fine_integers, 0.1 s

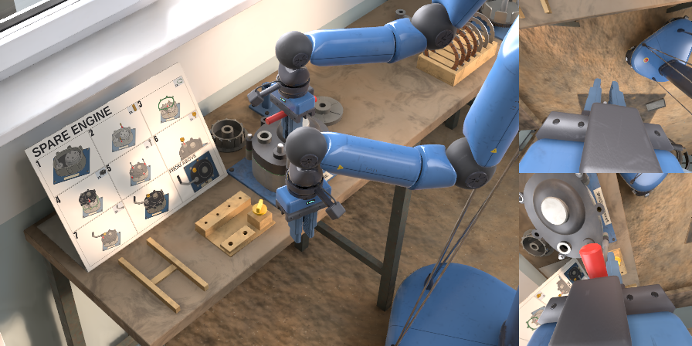R 522 90 199, -1 0 -100, -77 63 1, 10. L 440 355 187, 0 0 -100, -74 -67 0, 19. Base. Camera 245 1430 1402, 18 -70 -70, -97 -25 0
52240,9040,19925,13439,-28358,-78,952,44045,35514,18687,-28733,12683,30,1854,0,0,0

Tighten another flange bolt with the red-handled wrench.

52259,8986,19797,13504,-28340,-29,0,44076,35501,18677,-28733,12682,35,1854,0,-1,-1
